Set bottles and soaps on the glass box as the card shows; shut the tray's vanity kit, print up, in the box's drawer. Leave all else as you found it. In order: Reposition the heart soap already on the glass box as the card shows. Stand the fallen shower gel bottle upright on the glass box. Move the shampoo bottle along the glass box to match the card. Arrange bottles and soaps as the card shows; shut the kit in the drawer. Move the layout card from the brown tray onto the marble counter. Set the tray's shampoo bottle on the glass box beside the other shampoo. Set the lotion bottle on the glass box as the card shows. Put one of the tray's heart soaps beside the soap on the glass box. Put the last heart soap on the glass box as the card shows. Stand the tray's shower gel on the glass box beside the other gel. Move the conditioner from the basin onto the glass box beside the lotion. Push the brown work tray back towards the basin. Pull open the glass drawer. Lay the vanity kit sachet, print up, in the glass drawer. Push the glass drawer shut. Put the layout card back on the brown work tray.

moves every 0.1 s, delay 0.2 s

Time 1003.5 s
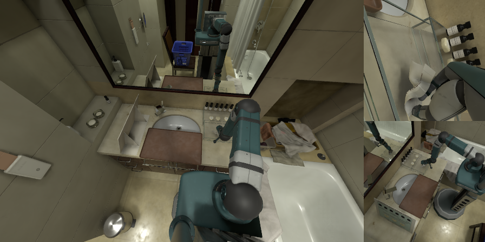C555 R587739382541591510479498598004t514533624i515561626m506544575e570603335 E508555

Ri500500499
R500501500500502502500t502500500
R500502500500504504500
R500502499501507506500
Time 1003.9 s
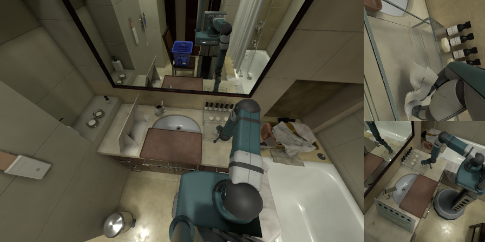C555 R587739382540591510480498598004t514533624i516560625m506544575e570603335 E508555

R499502499501509508500
R499502499501511510500
R499502498500512511500t504499501
R499503498500513512500t504500500
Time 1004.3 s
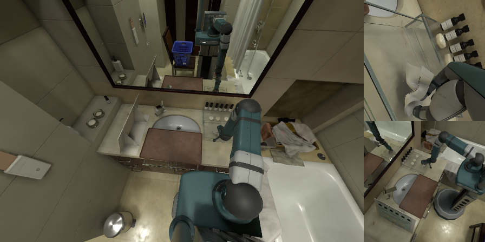C555 R586739382531595507492495600003t513534624i516561625m506544575e571602334 E508555

R499503498501513512500t503503499i500496499m500500499
R498503497501513511500t503507498i501492498m500500497
R498503497501513511500t503507499
R499503498501513511500t503506499i501494498m500500497
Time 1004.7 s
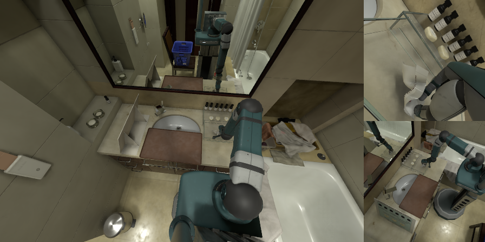C555 R585739381516599503512495599000t513538622i516558624m506544574e572601334 E508555

R499503498501514511500t503503500m500500497
R499502497501514511500t502495502i500503501m500500497
R499503497501513510500t502493502i499505502m500500497
R499503497503513509500m500500499
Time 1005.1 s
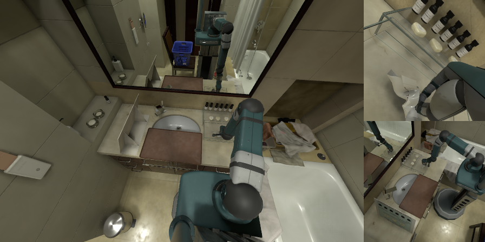C555 R585739380501600503532496595000t514541622i516555624m506544570e573601334 E508555

R498504496505513509500t501495501i499503501m500500502
R498504495506513509500m500500503
R498504495507513509500m500500503
R498504495507513509500m500500502
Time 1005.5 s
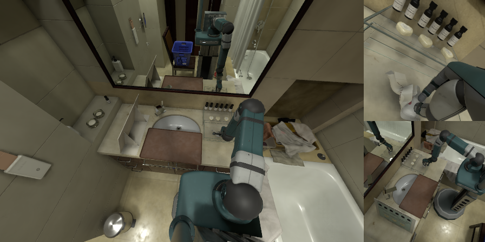C555 R584739379488599513551495586000t514538623i516559625m507544571e574602333 E508555

R498504495507513509500
R498504495507512509500
R498504495507512509500m500500501
R498505495508512509500
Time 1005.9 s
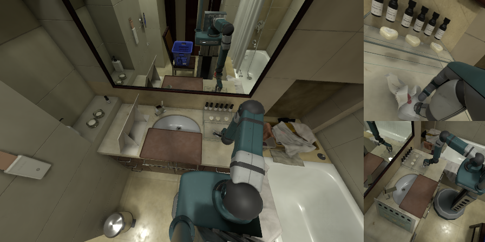C555 R583739378480595524565494576000t515539622i516559625m507544572e575604334 E508555

R498505495508512510500t500496502
R498504495507511509500
R498504495506510509500
R499504496505508507500
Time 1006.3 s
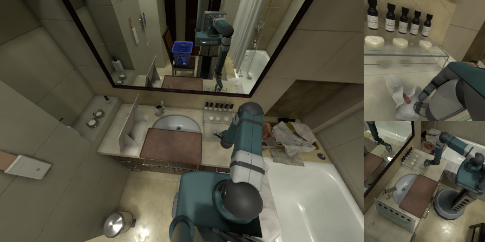C555 R582739377473588539577495564000t516539623i516560625m507544573e575607334 E508555

R499504497503505505500
R499504498
R499504498500501501500
hold
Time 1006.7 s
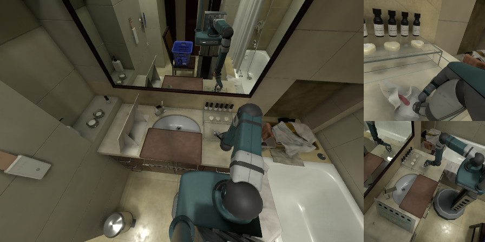C555 R582739376471584546582498557000t516538623i516560625m507544573e575609334 E508555

hold
hold
R499495500
R499490499t499498500i500498499
R500484501499500500500t500505498i501493498m500500499
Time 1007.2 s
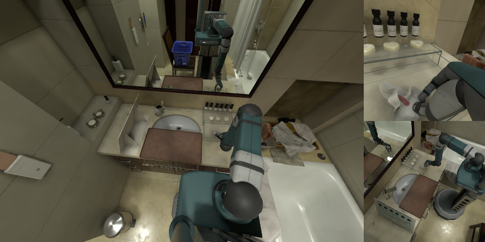C555 R581738376470584546582498557000t516537624i516560625m507544573e575609334 E508555

R499482502497500501500t501511496i502488496m500500497
R499485509492500504500t499502501i500499501m500500501
R498492515487500506500i499502502
R497496521482500508500t499499502i499501502
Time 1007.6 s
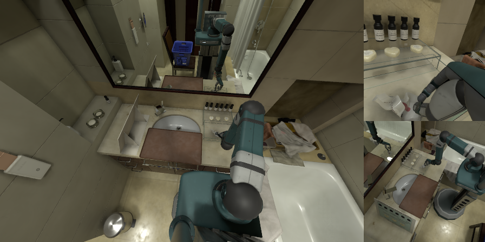C555 R581732376469585543582501557000t516541622i517553623m507544571e574600333 E508555

R497496523479500509500t500503501i500497501
R497496522479500508500t500504500i501495500
R497497519481500507500t501505498i501494498
R498497515486500505500t501512496i502488496m500500498
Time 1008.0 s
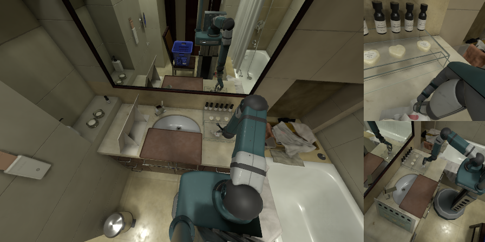C555 R580731384459589520581525553000t515541625i516555626m507544574e572593332 E508555

R499498510490500503500i502488496m500500497
R499499504495500502500t500505499i501495499m500500497
Ri501496499m500500497
Rt501504499m500500497
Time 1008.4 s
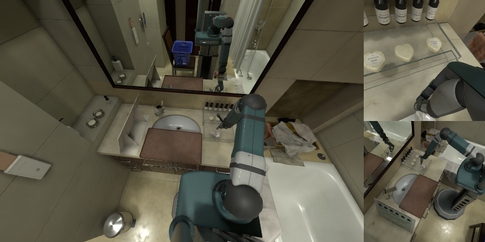C555 R579730389453588504579540547000t515543624i517553626m507544572e570594333 E508555

Ri500497499
Rt500504498m500500499
Rt500504498m500500501
hold
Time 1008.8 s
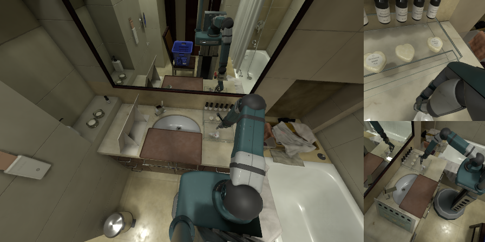C555 R578730389453588503579540547000t515541625i517552626m507544568e570594333 E508555

Ri501498499
hold
hold
Rt500502499i500501500m500500501
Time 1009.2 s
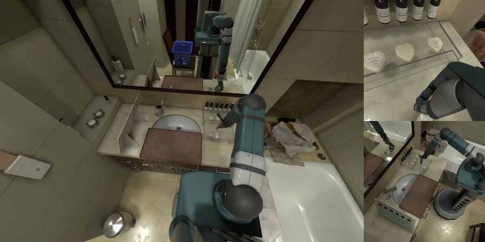C555 R578730389453588503579540547000t515540624i517551625m507544569e570594333 E508555

Rm500500502
Rm500500503
Ri500501500
Rt500504499
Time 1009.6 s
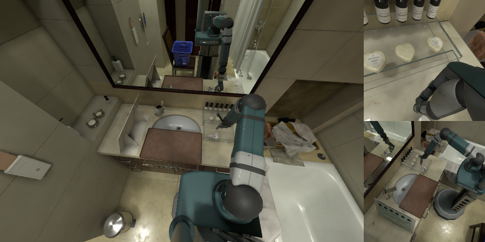C555 R578730389453588503579540547000t514539624i517551625m507544571e570594333 E508555

hold
hold
Rt500503499
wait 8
R500500500500499500500
R499500499499496499500
R496501498499492498500
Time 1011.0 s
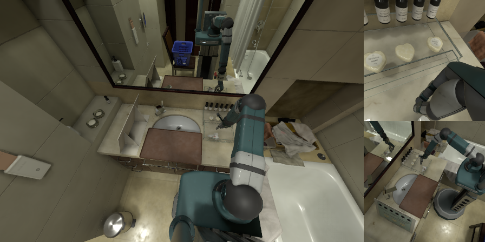C555 R578730389453588503578540547000t514539624i517550625m507544573e570594333 E508555

R493501497499486496500
R491501495499480494500
R489500494498477493500
R488500494498475493500
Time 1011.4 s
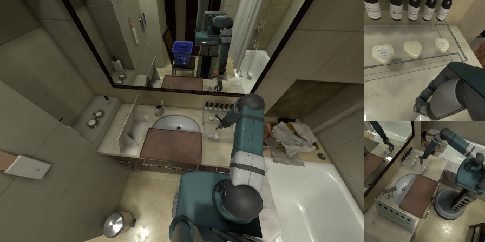C555 R576730387460591491568536564000t514539624i517550625m507544573e569594333 E508555

R487501495498474492500
R487501494498474492500
R487501493498475493500
R487501493499475493500
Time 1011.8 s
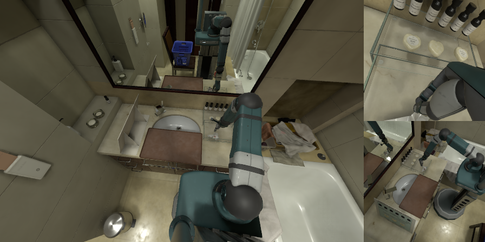C555 R572731384475594477547532582000t514539624i517550625m507544573e566593334 E508555

R487501494499476493500
R488502494499477493500i500502500
R490503494499481494500
R493505493499486496500
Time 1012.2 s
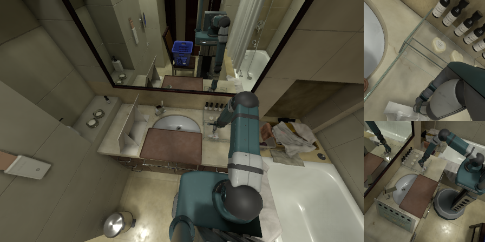C555 R567731381494595470518530594000t514539624i517550625m507544573e562592334 E508555

R495509492499492498500
R497512492
R498513493
R499511493500500500500
